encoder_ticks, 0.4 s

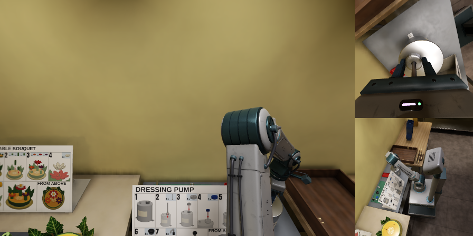R joints 5 39 -43 106 35 49 54, 452 -302 172, 0 0 -100, -86 51 0, 45. Torso joints 535. Base. Camera 14 140 814, 87 -9 -48, -11 -99 0
2107,2496,1553,3256,2449,2605,2662,45,535,0,0,2048

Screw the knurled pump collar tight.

2015,2564,1411,3255,2569,2667,3165,35,535,0,0,2048
